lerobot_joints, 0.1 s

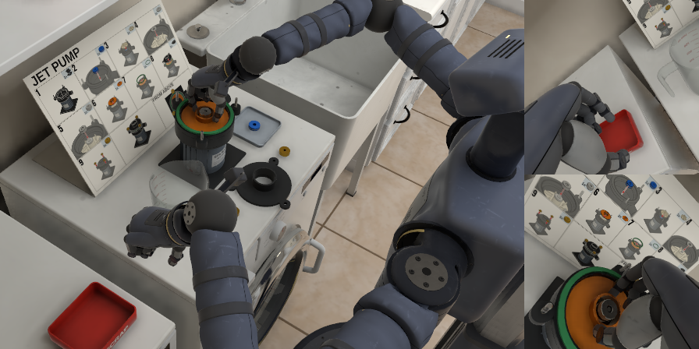R joints 101 26 -99 93 64 -72 73, 622 -62 161, 0 0 -100, 100 0 0, 25, tips 15 18 124, 15 72 125, 7 44 69, -10 40 61, -21 40 56. L joints 90 80 -72 127 74 -79 47, 465 321 215, 0 0 -100, -100 0 0, 25, tips 15 -19 125, 15 -75 125, 6 -43 74, -10 -40 66, -22 -39 59. Torso joints 671. Base. Camera 118 760 1059, 26 -61 -75, -87 -49 11
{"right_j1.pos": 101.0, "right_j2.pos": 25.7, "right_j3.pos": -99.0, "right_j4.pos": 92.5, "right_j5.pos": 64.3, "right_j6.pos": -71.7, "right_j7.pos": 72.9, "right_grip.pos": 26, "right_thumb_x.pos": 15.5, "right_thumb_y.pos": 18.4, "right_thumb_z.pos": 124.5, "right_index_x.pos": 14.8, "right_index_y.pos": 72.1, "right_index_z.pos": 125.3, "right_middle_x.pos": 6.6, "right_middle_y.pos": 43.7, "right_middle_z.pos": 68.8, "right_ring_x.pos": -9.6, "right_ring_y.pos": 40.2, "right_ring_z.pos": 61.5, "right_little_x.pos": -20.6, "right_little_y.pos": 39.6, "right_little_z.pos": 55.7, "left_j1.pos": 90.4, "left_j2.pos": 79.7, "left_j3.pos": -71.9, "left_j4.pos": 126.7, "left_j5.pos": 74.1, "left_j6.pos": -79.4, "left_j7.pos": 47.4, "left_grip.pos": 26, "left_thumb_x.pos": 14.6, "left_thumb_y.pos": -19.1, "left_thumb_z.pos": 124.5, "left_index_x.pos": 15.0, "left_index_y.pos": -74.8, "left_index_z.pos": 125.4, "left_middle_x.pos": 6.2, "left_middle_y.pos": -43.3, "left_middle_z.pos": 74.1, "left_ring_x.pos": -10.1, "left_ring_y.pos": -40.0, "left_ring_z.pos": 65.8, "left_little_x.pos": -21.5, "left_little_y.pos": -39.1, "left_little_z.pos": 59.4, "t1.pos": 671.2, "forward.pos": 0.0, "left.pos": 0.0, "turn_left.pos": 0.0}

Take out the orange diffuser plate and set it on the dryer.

{"right_j1.pos": 103.5, "right_j2.pos": 25.6, "right_j3.pos": -98.8, "right_j4.pos": 92.1, "right_j5.pos": 66.9, "right_j6.pos": -72.5, "right_j7.pos": 71.8, "right_grip.pos": 10, "right_thumb_x.pos": 16.7, "right_thumb_y.pos": 40.2, "right_thumb_z.pos": 119.6, "right_index_x.pos": 17.6, "right_index_y.pos": 50.7, "right_index_z.pos": 119.8, "right_middle_x.pos": 6.6, "right_middle_y.pos": 43.7, "right_middle_z.pos": 65.8, "right_ring_x.pos": -9.5, "right_ring_y.pos": 40.2, "right_ring_z.pos": 58.5, "right_little_x.pos": -20.5, "right_little_y.pos": 39.6, "right_little_z.pos": 53.8, "left_j1.pos": 90.4, "left_j2.pos": 79.8, "left_j3.pos": -71.9, "left_j4.pos": 126.8, "left_j5.pos": 74.1, "left_j6.pos": -79.3, "left_j7.pos": 47.4, "left_grip.pos": 26, "left_thumb_x.pos": 14.3, "left_thumb_y.pos": -18.8, "left_thumb_z.pos": 124.5, "left_index_x.pos": 15.6, "left_index_y.pos": -74.7, "left_index_z.pos": 125.3, "left_middle_x.pos": 6.1, "left_middle_y.pos": -43.4, "left_middle_z.pos": 75.0, "left_ring_x.pos": -10.2, "left_ring_y.pos": -40.2, "left_ring_z.pos": 65.5, "left_little_x.pos": -21.2, "left_little_y.pos": -39.1, "left_little_z.pos": 60.2, "t1.pos": 671.5, "forward.pos": -0.1, "left.pos": 0.0, "turn_left.pos": 0.0}
